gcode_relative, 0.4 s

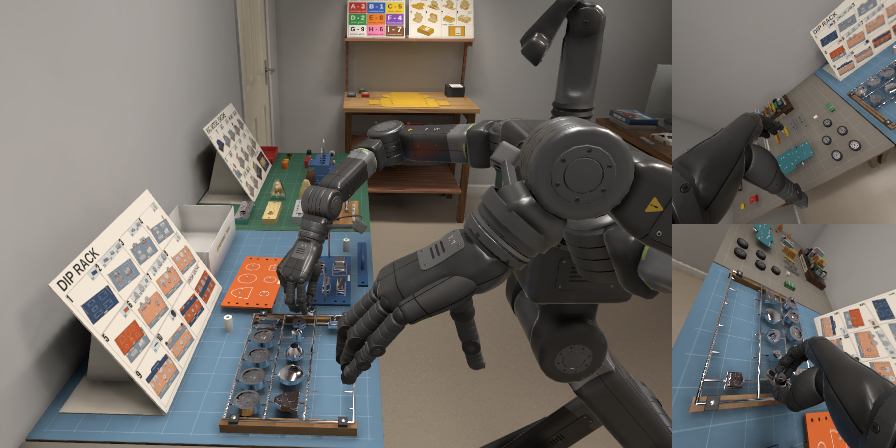R 462 -72 67, -1 0 -100, 45 89 0, 17, tips 15 31 124, 24 62 126, 6 62 125, -10 43 56, -22 41 51. L 305 473 371, 0 0 -100, -100 0 0, 96, tips 15 12 123, 21 -106 124, 4 -106 125, -13 -107 122, -28 -104 102. Base. Camera 365 869 687, 3 -91 -42, -100 -3 0

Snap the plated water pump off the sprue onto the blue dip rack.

T1 G91 G1 X18.1 Y-35.3 Z0.4 A-0.2 B-0.3 C-16.2 S1.4
T1 M100 (thumb) 0.4 -1.7 1.1
